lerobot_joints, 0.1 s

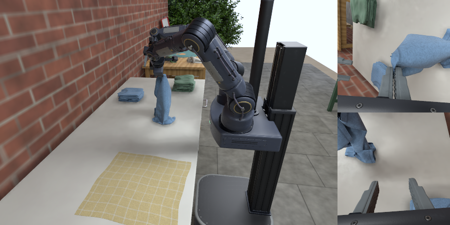R joints 30 39 29 59 0 82 -105, 580 -280 1078, 10 60 -79, 99 5 16, 50. L joints 3 32 36 96 1 41 -149, 464 -66 1090, 8 -69 -72, -9 71 -70, 3. Torso joints 530. Base. Camera 212 1088 1457, 16 -88 -46, -99 -17 -3
{"right_j1.pos": 30.4, "right_j2.pos": 39.3, "right_j3.pos": 29.0, "right_j4.pos": 59.1, "right_j5.pos": 0.0, "right_j6.pos": 81.6, "right_j7.pos": -104.8, "right_grip.pos": 45, "left_j1.pos": 2.8, "left_j2.pos": 32.4, "left_j3.pos": 35.9, "left_j4.pos": 96.5, "left_j5.pos": 1.4, "left_j6.pos": 40.9, "left_j7.pos": -148.9, "left_grip.pos": 2, "t1.pos": 530.0, "forward.pos": 0.0, "left.pos": 0.0, "turn_left.pos": 0.0}

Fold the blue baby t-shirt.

{"right_j1.pos": 28.1, "right_j2.pos": 39.5, "right_j3.pos": 28.6, "right_j4.pos": 58.6, "right_j5.pos": -2.6, "right_j6.pos": 80.9, "right_j7.pos": -106.0, "right_grip.pos": 45, "left_j1.pos": 5.9, "left_j2.pos": 33.2, "left_j3.pos": 35.9, "left_j4.pos": 99.2, "left_j5.pos": 0.6, "left_j6.pos": 39.0, "left_j7.pos": -152.2, "left_grip.pos": 0, "t1.pos": 530.0, "forward.pos": 0.0, "left.pos": 0.0, "turn_left.pos": 0.0}
